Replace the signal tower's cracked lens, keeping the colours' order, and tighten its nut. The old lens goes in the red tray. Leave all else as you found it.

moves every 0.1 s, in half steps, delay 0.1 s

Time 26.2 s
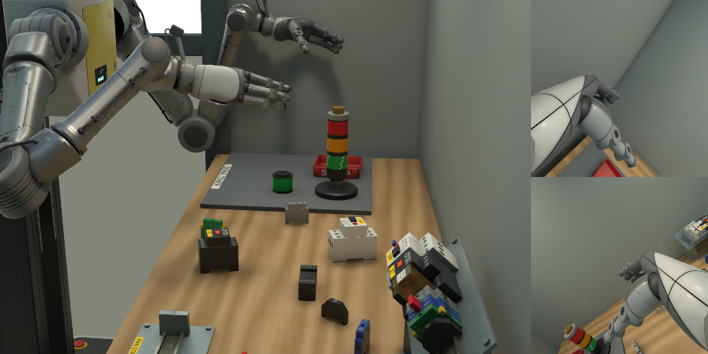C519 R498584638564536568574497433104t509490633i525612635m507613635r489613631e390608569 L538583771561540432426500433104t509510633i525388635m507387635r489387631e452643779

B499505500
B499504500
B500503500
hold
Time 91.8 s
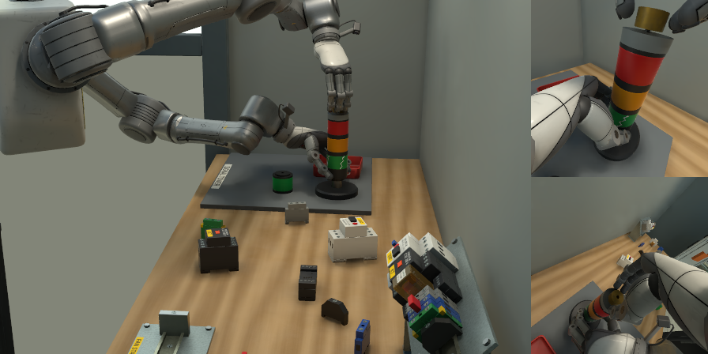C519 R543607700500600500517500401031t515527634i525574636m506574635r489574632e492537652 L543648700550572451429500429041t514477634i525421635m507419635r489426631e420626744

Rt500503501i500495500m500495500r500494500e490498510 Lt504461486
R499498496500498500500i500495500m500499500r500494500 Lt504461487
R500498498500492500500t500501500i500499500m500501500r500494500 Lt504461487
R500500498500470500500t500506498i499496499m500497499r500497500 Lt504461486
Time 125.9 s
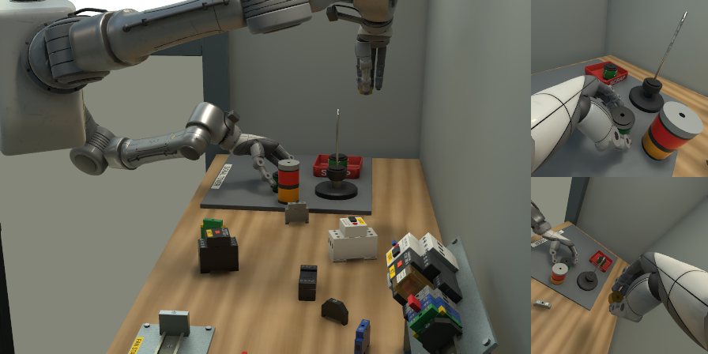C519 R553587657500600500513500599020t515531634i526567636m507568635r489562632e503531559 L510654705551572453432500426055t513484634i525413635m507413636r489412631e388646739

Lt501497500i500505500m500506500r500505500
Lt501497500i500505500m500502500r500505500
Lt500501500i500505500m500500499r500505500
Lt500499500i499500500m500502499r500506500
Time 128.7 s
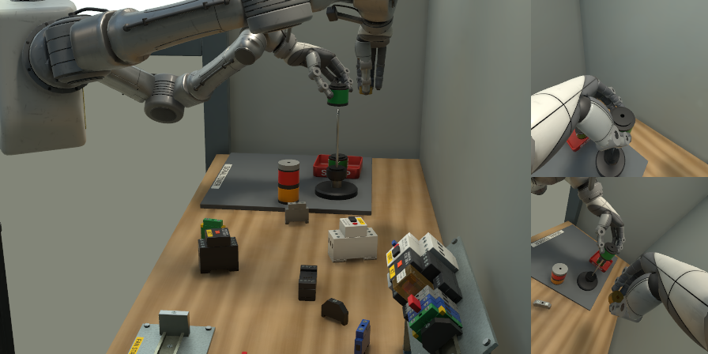C519 R553587657500600500513500599020t515531634i526567636m507568635r489562632e502531559 L543598700547574453430500429043t513480634i525422636m507421635r489426631e436612740

Lt500482496
Lt500482497r500502500
L496502501t500482497
L498508502500500498500t500482497
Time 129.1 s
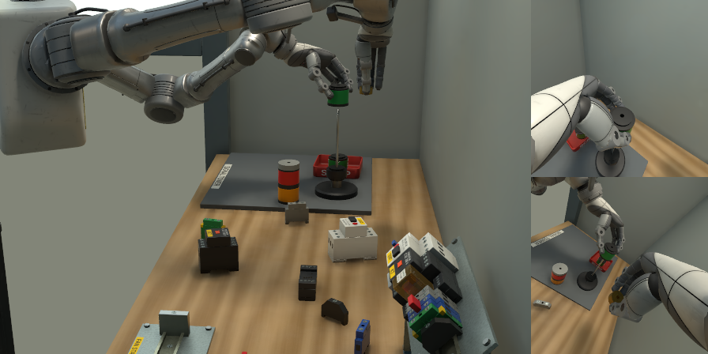C519 R553587657500600500513500599020t515531634i526567636m507568635r489562632e502531559 L543599700548574453430500429043t514480634i525422635m507421635r489426631e435612740

L498512502t500482497
L498514500500500498500t500482497
L496516501t500482497
L496518501t500482497
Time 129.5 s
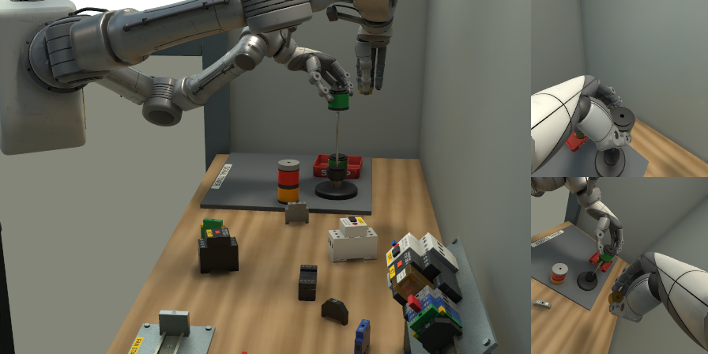C519 R553587657500600500513500599020t515531634i526567636m507568635r489562632e502531559 L543602700548574453430500429043t513480634i525422635m507421635r489426632e434614740

L496522501t500482497
L498528500t499482496
L498544502t499482496
L496564503t499482497
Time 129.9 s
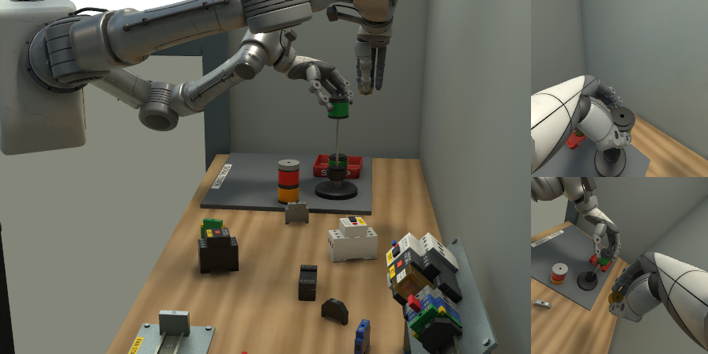C519 R553587657500600500513500599020t515531634i526567636m507568635r489562632e502531559 L543607700549573453430501429043t514480634i525422635m507421635r489426632e432617739

L496570501t499482497e475530497
L496572501t499482497
L496570501t499482497
L496566501t499482497
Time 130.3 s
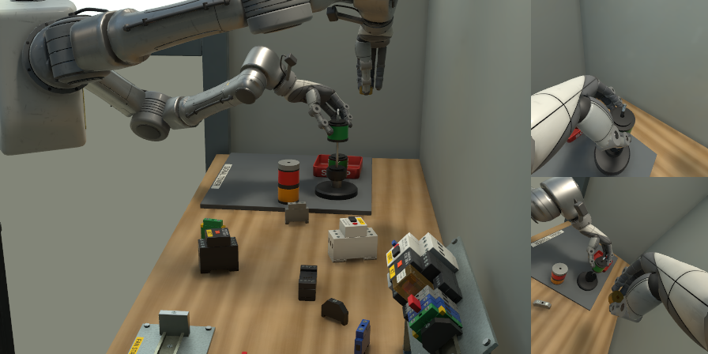C519 R553587657500600500513500599020t515531634i526567636m507568635r489562632e502531559 L543622700548574453430500429043t513481634i525422635m507421635r488426632e427624738

L496558501t499482497
L496548501t499482497
L498532500t499482497
L498520500t499482497e496502501
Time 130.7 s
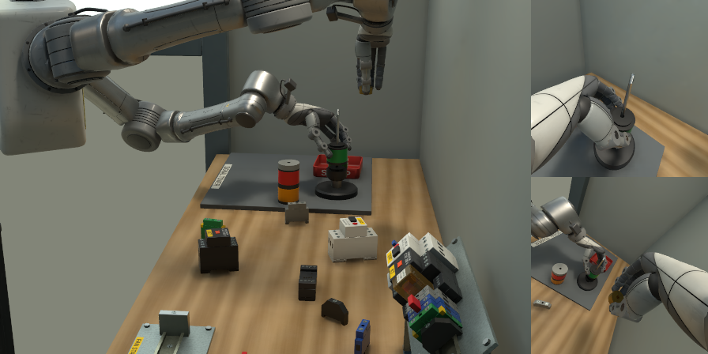C519 R553587657500600500513500599020t515531634i526567636m507568635r489562632e502531559 L543635700548574453430501429043t513480634i525422635m507421635r488426632e422629735

L496506501t499482496
Lt499482496
L496500501t499482497
Lt499482497
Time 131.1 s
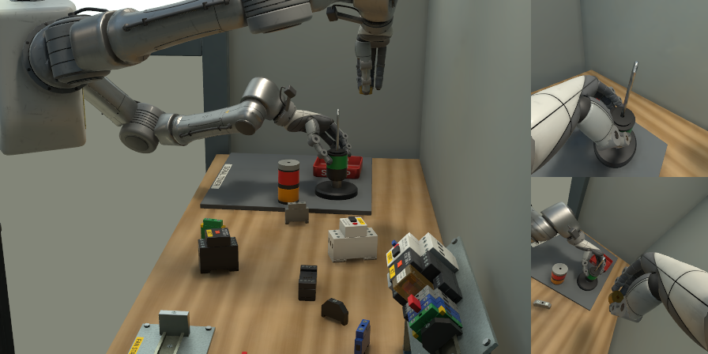C519 R553587657500600500513500599020t515531634i526567636m507568635r489562632e502531559 L543638700549574453430500429043t514480634i525422635m507421635r488426632e421630736

Lt499486498i499506499m500505499
Lt500495500i500502500m500502500r500501500
Lt500501500i500499500m500499500r500499500
hold
Li500499500m500499500r500499500
Lt500501500i500499500m500499500r500498500
L498498500t500503500i500497500m500497500r500496500
Lt499506500i500493500m500493500r500492500
Lt499507500i500491500m500491500r500487500
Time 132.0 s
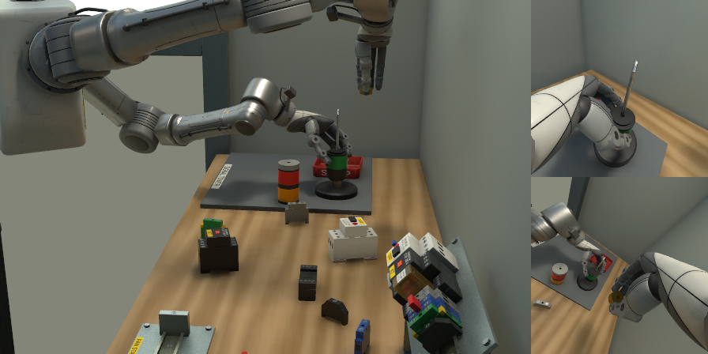C519 R553587657500600500513500599020t515531634i526567636m507568635r489562632e503531559 L543639700548574453430500429049t513483634i525419635m507418635r488423632e421630736

Lt499504500i500493500r500488500
hold
hold
L494494503
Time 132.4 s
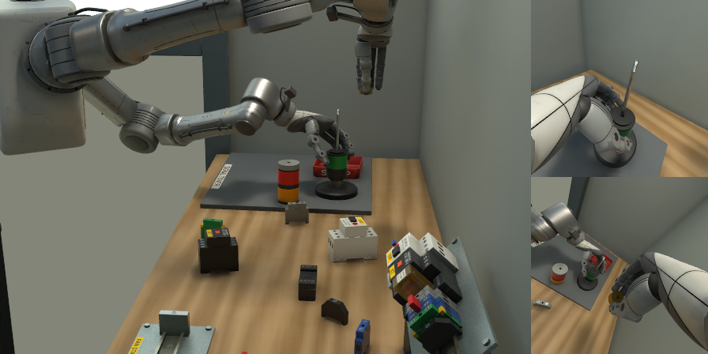C519 R553587657500600500513500599020t515531634i526567636m507568635r489562632e502531559 L543639700548574453430500429064t512489634i525410635m507409635r488409632e421630736

L486480513
L474464523
L459450532
L447448533500502500500
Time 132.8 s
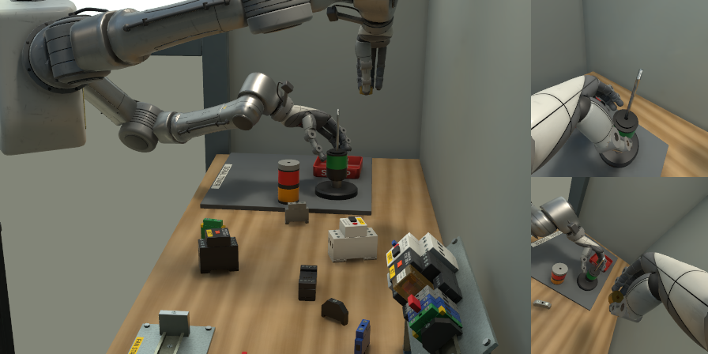C519 R553587657500600500513500599020t515531634i526567636m507568635r489562632e502531559 L540635702549574453430501429064t512489634i525410635m507409635r488409632e420630738

L428472516500504500500e459508539
L410500497498506500500e440526528
L405522482498506500500e429538512
L407536471498508498500e425540502
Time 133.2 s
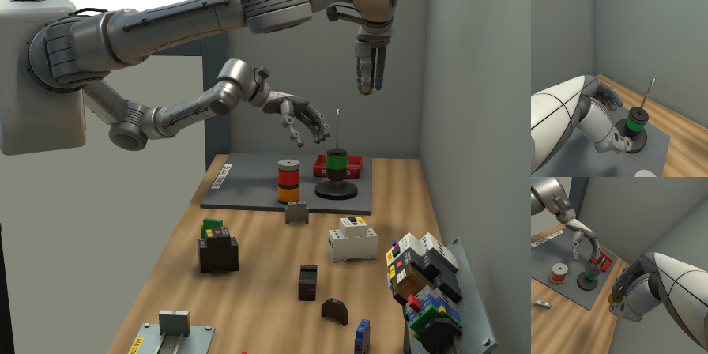C519 R553587657500600500513500599020t515531634i526567636m507568635r489562632e502531559 L525629706548573452428501430064t512489634i525410635m507409635r488409632e410632746

L416544465498508498500e428538496
L430546463498508500500e439532489
L457538466498506500500e461522487
L481528475498506500500
